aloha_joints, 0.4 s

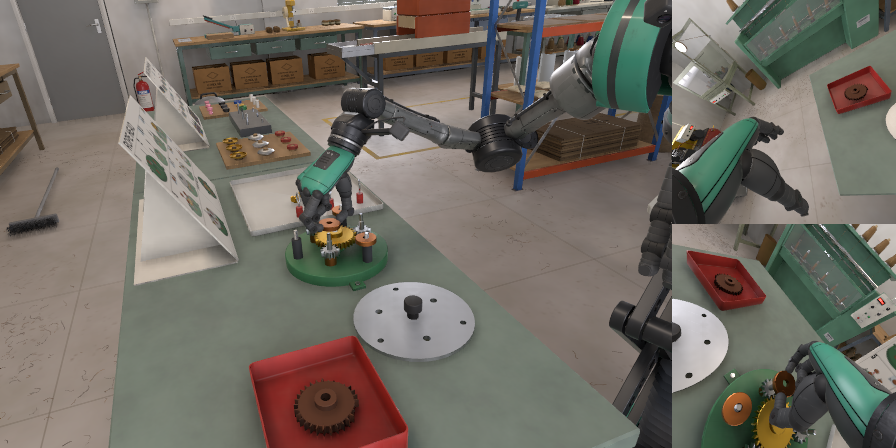R joints 4 46 29 104 54 -80 -11, 462 -492 91, 0 0 -100, 100 4 0, 19, tips 17 23 107, 17 70 108, 6 45 62, -10 42 56, -22 42 51. L joints 105 29 -78 115 65 -98 82, 460 1 264, 0 0 -100, -100 0 0, 96, tips 15 12 123, 21 -106 124, 4 -106 125, -13 -107 122, -28 -104 102. Torso joints 234. Camera 891 87 468, -54 -71 -46, -77 63 -6
[1.832, 0.500, -1.368, 2.006, 1.133, -1.703, 1.430, 1.00, 0.015, 0.012, 0.123, 0.021, -0.106, 0.124, 0.004, -0.106, 0.125, -0.013, -0.107, 0.122, -0.028, -0.104, 0.102, 0.075, 0.796, 0.499, 1.818, 0.951, -1.399, -0.190, 0.20, 0.017, 0.023, 0.107, 0.017, 0.070, 0.108, 0.006, 0.045, 0.062, -0.010, 0.042, 0.056, -0.022, 0.042, 0.051, 0.234]

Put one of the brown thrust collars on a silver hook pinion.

[1.832, 0.500, -1.368, 2.006, 1.132, -1.702, 1.430, 1.00, 0.015, 0.012, 0.123, 0.021, -0.106, 0.124, 0.004, -0.106, 0.125, -0.013, -0.107, 0.122, -0.028, -0.104, 0.102, 0.084, 0.797, 0.486, 1.796, 0.953, -1.388, -0.201, 0.04, 0.017, 0.032, 0.104, 0.018, 0.061, 0.105, 0.006, 0.045, 0.062, -0.010, 0.042, 0.056, -0.022, 0.042, 0.051, 0.234]
